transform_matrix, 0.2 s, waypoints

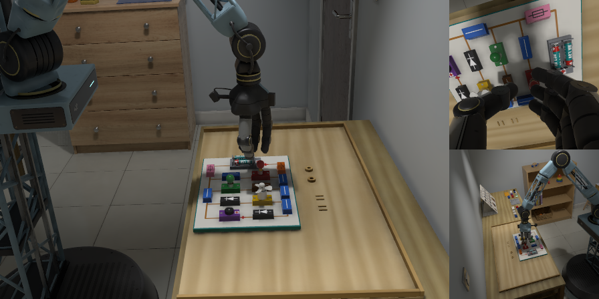R 640 -163 125, 0 0 -100, 33 94 0, 20, tips 0 -22 176, 30 20 178, 0 21 178, -30 20 178. Base. Camera 578 -1379 708, -1 90 -43, 100 -2 -6
matrix: -0.943 0.333 0.003 0.640 0.333 0.943 0.000 -0.163 -0.003 0.001 -1.000 0.125; gripper: 0.020; thumb: 0.000 -0.022 0.176; index: 0.030 0.020 0.178; middle: 0.000 0.021 0.178; ring: -0.030 0.020 0.178
base: 0.000 0.000 0.000

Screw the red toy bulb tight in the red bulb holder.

matrix: -0.993 -0.114 0.003 0.644 -0.114 0.993 0.000 -0.160 -0.003 0.000 -1.000 0.123; thumb: 0.000 -0.023 0.176; index: 0.030 0.019 0.178; middle: 0.000 0.020 0.178; ring: -0.030 0.020 0.177
base: 0.001 0.000 0.000
